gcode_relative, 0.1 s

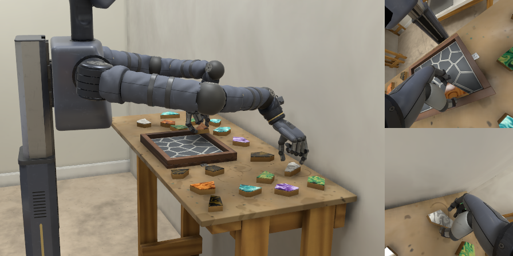R 695 -242 46, 0 0 -100, 71 -70 0, 30, tips 15 15 124, 15 78 125, 6 44 74, -10 40 66, -22 39 60. L 482 119 68, 26 7 -96, 93 23 27, 37, tips 14 -20 124, 24 -71 125, 6 -73 125, -10 -42 57, -22 -41 52. Base. Camera -54 -1759 623, 25 93 -28, 97 -26 1

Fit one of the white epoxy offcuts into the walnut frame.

T1 G91 G1 X0.1 Y0.0 Z-2.7 A0.0 B0.0 C0.0 S29.3
T1 M100 (thumb) 0.1 1.7 0.3
T1 M100 (index) 0.0 -2.6 0.3
T2 G91 G1 X0.0 Y-0.1 Z-2.3 A0.0 B0.0 C0.0 S22.5
